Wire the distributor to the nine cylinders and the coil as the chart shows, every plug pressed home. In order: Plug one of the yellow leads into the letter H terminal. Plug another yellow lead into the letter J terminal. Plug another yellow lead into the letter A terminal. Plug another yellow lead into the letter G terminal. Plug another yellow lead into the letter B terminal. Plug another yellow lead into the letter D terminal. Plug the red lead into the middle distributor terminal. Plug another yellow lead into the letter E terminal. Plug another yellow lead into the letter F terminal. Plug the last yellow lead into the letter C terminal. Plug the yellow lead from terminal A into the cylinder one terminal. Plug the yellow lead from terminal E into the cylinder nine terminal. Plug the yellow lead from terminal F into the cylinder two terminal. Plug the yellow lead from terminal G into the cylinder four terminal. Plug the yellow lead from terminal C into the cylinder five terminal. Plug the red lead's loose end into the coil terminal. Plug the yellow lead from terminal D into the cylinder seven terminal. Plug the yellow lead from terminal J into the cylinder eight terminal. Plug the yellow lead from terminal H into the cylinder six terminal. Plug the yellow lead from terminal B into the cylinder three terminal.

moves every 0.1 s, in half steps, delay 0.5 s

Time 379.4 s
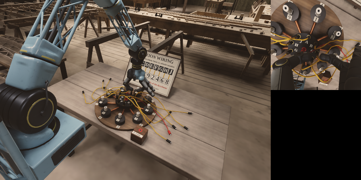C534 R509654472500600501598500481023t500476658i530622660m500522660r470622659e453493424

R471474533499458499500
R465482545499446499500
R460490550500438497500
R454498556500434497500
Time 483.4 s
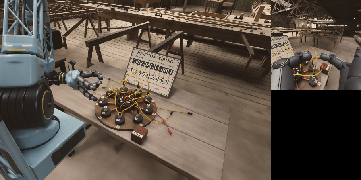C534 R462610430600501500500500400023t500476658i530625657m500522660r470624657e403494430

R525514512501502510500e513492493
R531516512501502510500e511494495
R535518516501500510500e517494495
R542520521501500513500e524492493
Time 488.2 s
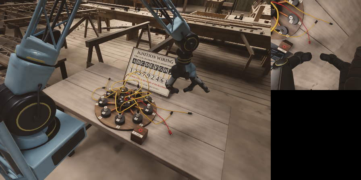C534 R567617421515599505599485508023t500476658i530625657m500522660r470624657e466479394

hold
hold
hold
hold
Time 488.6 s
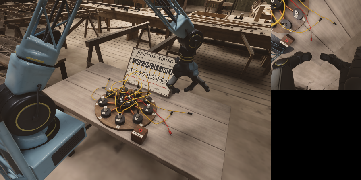C534 R566615418510599502598490517023t500476658i530625657m500522660r470624657e467479393

R500528500e510512516
R499558499
R500582500499500501500
R501592499
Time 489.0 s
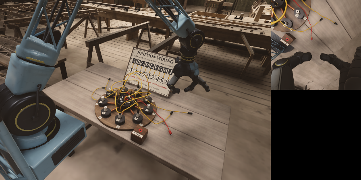C534 R566615418509600502598491519023t500476658i530625657m500522660r470624657e467479393

R499604499
R500610497
R500610500
R501604499
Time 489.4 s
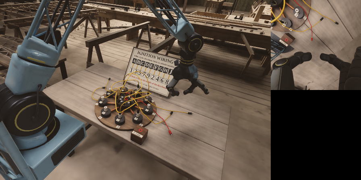C534 R566618418509600502598491519023t500476658i530625657m500522660r470624657e469482396

R499594499
R499584499
R500572500
R500560500
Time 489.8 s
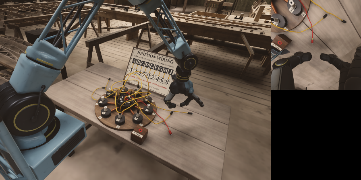C534 R566642417508600501598492519023t500476658i530625657m500522660r470624657e480491402

R499550501
R500540500
R500524500
R500510500
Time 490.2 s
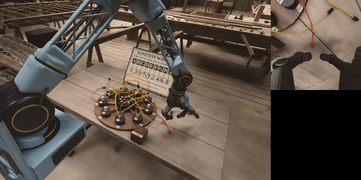C534 R566663417508600501598492519023t500476658i530625657m500522660r470624657e491501406

R499502499
hold
hold
hold
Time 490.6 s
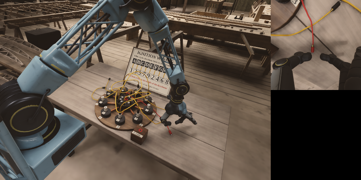C534 R566674417508600501598492519023t500476658i530625657m500522660r470624657e497508407

R499512499
R496528499503502500500
R493540496506502500500
R490544493506502500500
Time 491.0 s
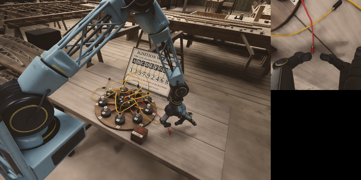C534 R566676417508600501598491519023t500476658i530625657m500522660r470624657e498509407

R492542494
R496538499
R500532500
R500524497
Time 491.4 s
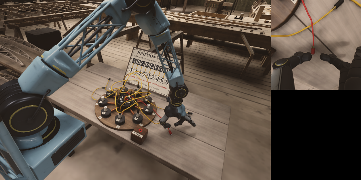C534 R566679417508600502598491518023t500476658i530625657m500522660r470624657e499511406

R501512499
hold
Rt500499501
hold
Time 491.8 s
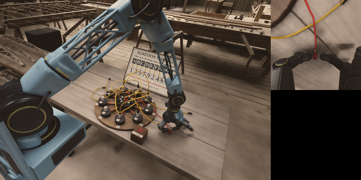C534 R564688416508600504598491517023t500476658i530625657m500522660r470624657e505515404

Rt500500502m500498500
Rt500503501m500495500
Rm500495500
Rt500504501m500495500
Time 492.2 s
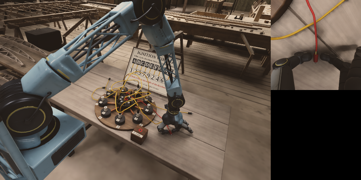C534 R564690416508600504598491517023t500476657i530625657m500522660r470624657e507518404

Rm500495500
Rt500503501m500495500
Rm500495500
Rt500503501m500500499
Rt500504498i500498502m500490494r500499502
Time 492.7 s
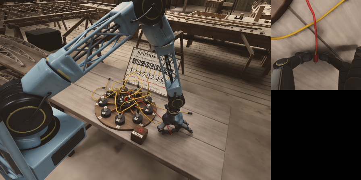C534 R564690416508600504598491517016t500479657i530625657m500518660r470624657e507518404

Rt500510495i500495505m500481488r500496504
Rt500514491i500492507m500473482r500493506
Ri500492507m500475484r500493506
R499498501t500515492i500492506m500475484r500492506
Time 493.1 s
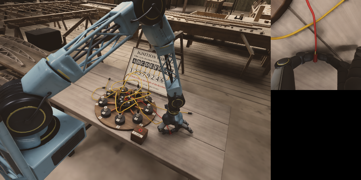C534 R564690416508600504598491517010t500481657i530625657m500514661r470624657e507518404

R499494501i500491506r500492506
R500486500i500493505r500492506
R500472500i500492505r500492505
R500458500i500492505r500492505
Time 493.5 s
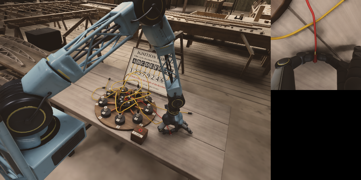C534 R564691416508600504598491517006t500483656i530619662m500512659r470620661e507518404

R500444500t500515491m500475483r500492505
R499434499i500495503r500492505e463456499
R499422499e455450496
R497410500501500501500e451442489
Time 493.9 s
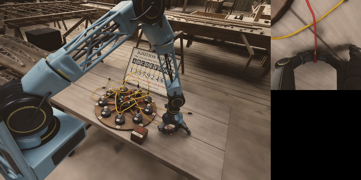C534 R564689416508600504598491517005t500483656i530610669m500511659r470611668e507517404

R494400494508498503500e457432458
R490396490515494505500e467428426
R490406487525492509500e483438405
R490420487534492512500e496452404
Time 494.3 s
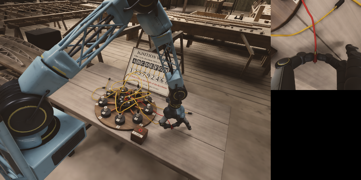C534 R564676416509600505598491517005t500483656i530602673m500511659r470602674e500509403

R492430489541492513500e506466408
R490436490545492515500e510478418
R486446488548492515500e517492431
R482458487549494514500e527502433
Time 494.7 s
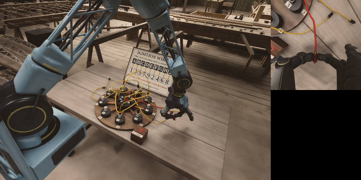C534 R562655415507599513598491519005t500483656i530601674m500511659r470599675e491494394

R475474485549496516500
R468486481549498516500
R459498478549498516500
R452504477551498515500
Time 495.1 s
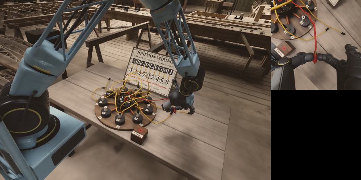C534 R560640414497591541597494522005t500483656i530601674m500511659r470599675e491486376

R448510475552498516500
R448512475552498516500
R445518478551498518500
R441526482549500516500
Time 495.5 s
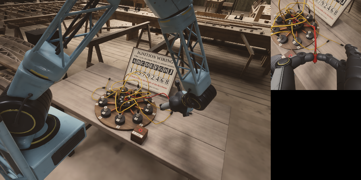C534 R553634411487572569597495523005t500483656i530601674m500511659r470599675e497487361

R439534486545500515500
R436542492544498514500
R436548497537498512500
R438554502525500509500
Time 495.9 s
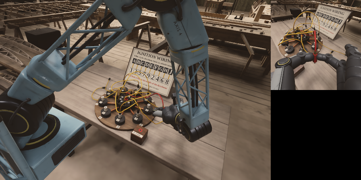C534 R542635407480541589597497523005t500483656i530601674m500511659r470599675e509497346

R448558503513500504500
R462558504506500503500
R477558502e525560503
R487556501
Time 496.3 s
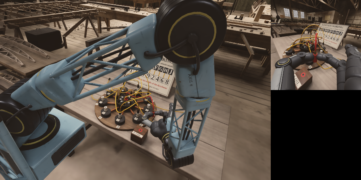C534 R529641405477509597597499523005t500483656i530601674m500511659r470599675e524517333

R491552503
R494544503
R497532500
R499518501
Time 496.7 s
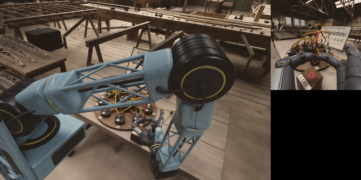C534 R519653405478500597597500522005t500483656i530601674m500511659r470599675e533536327

R500508500i500499500m500476484
R500504500
hold
Ri500497501
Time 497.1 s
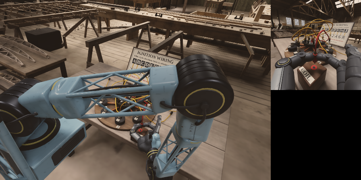C534 R518664406477499597597501523005t500483656i530601674m500511659r470599675e538548327

hold
Ri500496502
hold
R499502501
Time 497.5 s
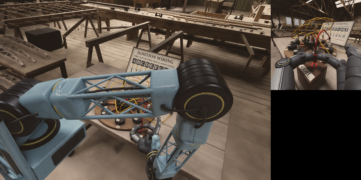C534 R518666406477500597597500523005t500483656i530600674m500511659r470599675e538550327

R496506504
R494510506
R496510504
R499508501
R500508500
R500508500
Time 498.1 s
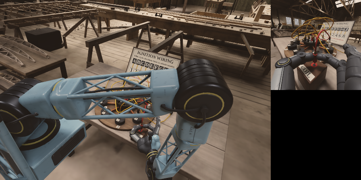C534 R518666406477500597597501523005t500483656i530596676m500511659r470599675e538550327

R500510500
R500512500
R500514500
R500514500
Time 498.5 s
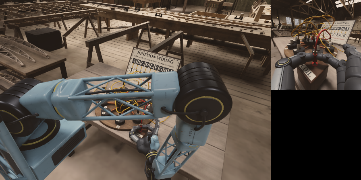C534 R517668406477500597597501523005t500483656i530595676m500511659r470599675e539552328

R500514500
hold
R500506500
hold
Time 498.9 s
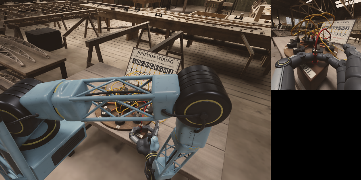C534 R517670407477500597597500523005t500483657i530595676m500511659r470599675e539554327

hold
R500502500
R500498500
hold
hold
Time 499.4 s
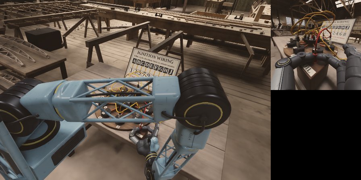C534 R517671407477500597597501523005t500483657i530595676m500511659r470599675e540556327

Rt500508495m500487493
Rt500500499m500499500
Rt500499500m500500501
Rm500501500
Rt500499500
Rt500499500m500501499
Rt500495500i500502499m500505499r500502499
Rt500491500i500515492m500510499r500513492
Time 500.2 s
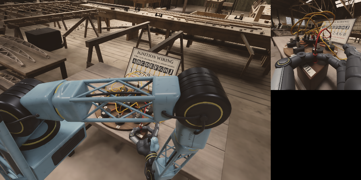C534 R517671406477500597597501523007t500482657i530595676m500512660r470599675e540556327

Rt500491501i500518489m500510500r500515491
Rt500496501i500516490m500505501r500514491
Rt500501501i500515489r500511491
Ri500512491
R500498494i500510492r500505496
R503496486
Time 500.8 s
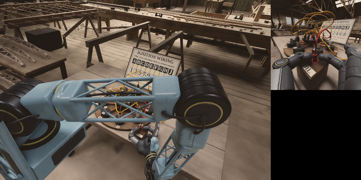C534 R517671407477500597597501523020t500476657i530603673m500519659r470605672e540556327

R506494472
R509492458r500505496
R512486444r500505495e492482477
R517480431e489478474
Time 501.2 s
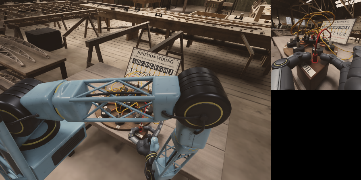C534 R517671407477500597597501523025t500475658i530621660m500522660r470615665e540556327

R518472427r500504496
R517462425
R512464444
R507474476
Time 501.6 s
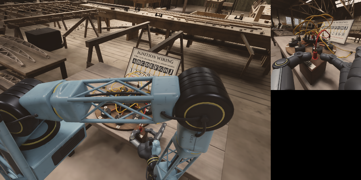C534 R519669399477500597597500523024t500475658i530624657m500522660r470621661e539554324

R506484503499494499500
R510486516494488497500r500505496
R515486524489480494500
R518488530483474491500
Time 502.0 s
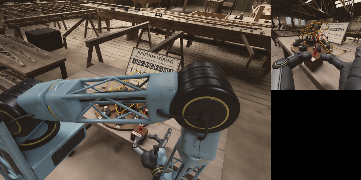C534 R522663384478500598598500522024t500475658i530624657m500522660r470621661e536547318

R522488537480468488500r500501499
R528488543479464487500
R532490547478462483500e488456600
R533490552478460480500
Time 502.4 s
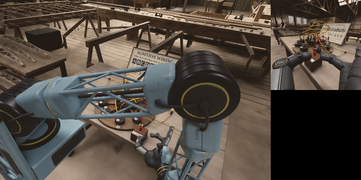C534 R524659384472504596596500528024t500475658i530624657m500522660r470623659e534542319

R533490554479460478500
R533492554482460478500
R534492556483460477500
R536492557485460473500
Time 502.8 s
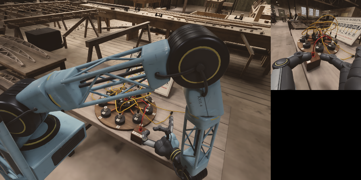C534 R529657392451520585586498551024t500475658i530624657m500522660r470625657e532532335

R536494557486460471500
R536494557489460472500
R537496559491458470500e472492583
R537496561492458469500
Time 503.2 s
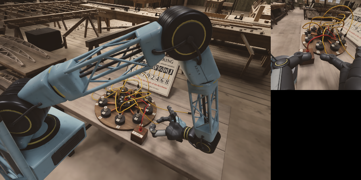C534 R536656402433540563567495574024t500475658i530624657m500522660r470625657e529525355

R536498563495458469500
R537500561499460467500
R539502560502460468500
R537500559503458466500
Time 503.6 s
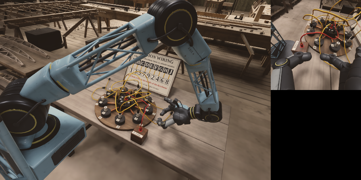C534 R544655414428559537540491591024t500475658i530624657m500522660r470625657e525522372

R536502560505458468500
R536504560509458469500
R537508559512458469500
R537510556515458469500
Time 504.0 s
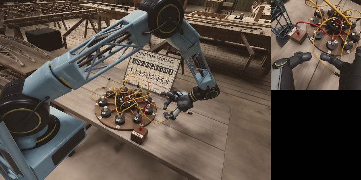C534 R552655426436575514508488599024t500475658i530624657m500522660r470625657e519522387

R536514554518458469500e481494524
R534516553520458472500e487494515
R530520549523460475500
R528524540523464478500
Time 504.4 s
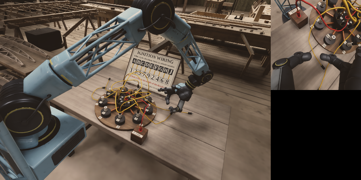C534 R561656439452588501474485595024t500475658i530624657m500522660r470625657e514522397

R523528533522468482500
R518530527517474486500
R512534519514480489500
R510536510510486493500
